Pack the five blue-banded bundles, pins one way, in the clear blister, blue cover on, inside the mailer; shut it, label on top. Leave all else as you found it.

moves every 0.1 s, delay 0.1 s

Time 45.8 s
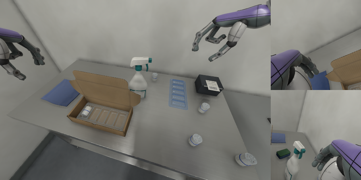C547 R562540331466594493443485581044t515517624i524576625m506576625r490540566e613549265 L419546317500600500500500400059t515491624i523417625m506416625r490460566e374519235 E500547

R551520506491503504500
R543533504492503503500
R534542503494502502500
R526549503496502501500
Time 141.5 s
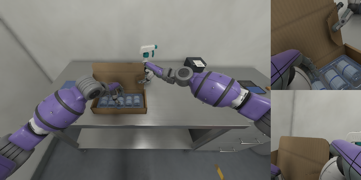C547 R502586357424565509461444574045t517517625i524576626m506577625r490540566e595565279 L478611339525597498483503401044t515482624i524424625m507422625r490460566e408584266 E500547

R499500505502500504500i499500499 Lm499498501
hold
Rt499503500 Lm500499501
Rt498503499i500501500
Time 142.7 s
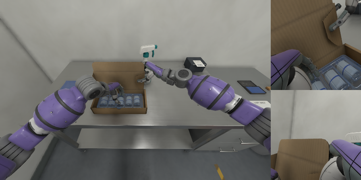C547 R502586358422561510464441572044t515517624i524576626m506577625r490540566e593569278 L478611339525597499483503401044t515482624i524424625m507423626r490460566e408584266 E500547

Rt498502500i499499500
hold
R499500500
R500500497499501497500i500500499e507487503 Lm499501500
R502501494497501494500e512475505
R504501492496502492500e515464507
R505501490496503490500t499502500
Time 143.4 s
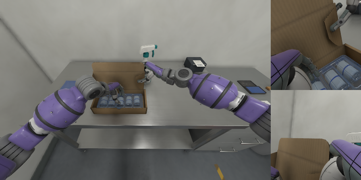C547 R502587357425565509461445574043t515518624i523576625m506577625r490540566e597560280 L478611339525597499483503401044t515482624i524424625m506423625r490460566e408584266 E500547

R508501490497505490500
R510500491499505490500
R512500493502505490500t500501500
R514500495504504489500i500500501
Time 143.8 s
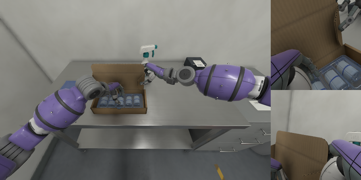C547 R506587353435575512460453578043t514518624i523576625m506577625r490540566e601536284 L478611339525597498483503401043t515482624i524424625m506424625r490460566e408584266 E500547

R517500498505502490500
R519499500506498490500t501499500
R524498502506496492500
R529496503504497494500 Lm500500501
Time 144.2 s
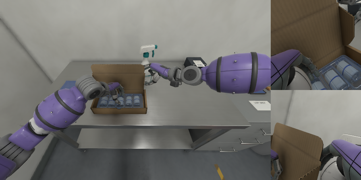C547 R514586352446582520454452575043t515518624i523576626m506577625r490540566e603528282 L478611339525597498483503401043t515482624i524424625m506424625r490460566e409584266 E500547

R529495503502498497500
R525495503
R517498502500500500500
Lm500500501
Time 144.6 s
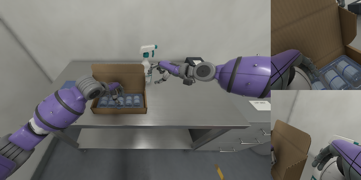C547 R525585353449584521450452572044t515518624i523576626m506577625r490540566e610536274 L478611339525597498483503401043t515482624i524424625m506424625r490460566e408584266 E500547

hold
hold
hold
R500500500
Re501505498
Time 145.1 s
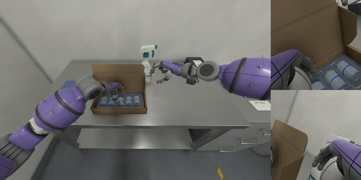C547 R526584354449583521451452572044t515518624i523576626m506577625r490540566e610536274 L478611339525597498483503401043t515482624i524424625m506424625r490460566e408584266 E500547

Re501508498
Re501512497
Re501515496
Re501517495 Lm500499500
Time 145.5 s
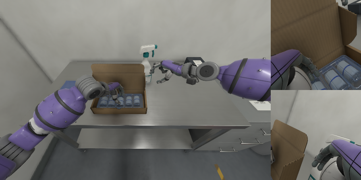C547 R525584353449583521450452572044t515518624i523576626m506577625r490540566e610541272 L478611339525597498483503401043t515482624i524424625m506424625r490460566e408584266 E500547

Re500517496
Re499519496 Lm500499501
Re498521495
R499500500t500502500i500497500m500498500e498520495 Lt500499500i500502500m500500501
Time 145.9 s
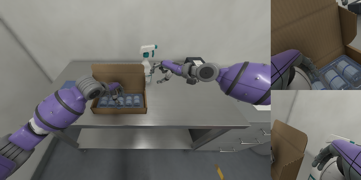C547 R526584353449584521450452572044t515518624i523576626m506577625r490540566e610549270 L478611339525597498483503401043t515482624i524424625m507424625r490460566e408584266 E500547

R498491500500501500500t500505500i500494500m500495500e499509498 L499494499t500496500i500505500m500505500
R496479500500502499500t500505500i500494500 L498483499
R493464501500503498500t500505500i500495500m500495500 L492475495505501499500t500496500i500505500m500505500
R491456500500504498500t500504500m500495500 L483475488510502498500t500496500i500505500m500505500
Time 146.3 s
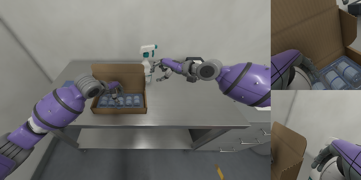C547 R525578353450584522452452573034t515522625i523570626m506572625r490540566e610548270 L478606339525597498483502401035t515479624i524429625m507428625r490460566e406582266 E500547

R488450499500506498500t500504499i500496499m500498499 L476480482514503497500i500505500m500505500
R484449499499508497500t500501500i500499500m500499500 L474486480516503496500t500497500i500505500m500505500
R477459500499511495500t500501500m500499500 L474495479517503496500t500497500i500505500m500505500e463484450
R470469501499514493500 L473502479518503496500t500496500i500505500m500505500
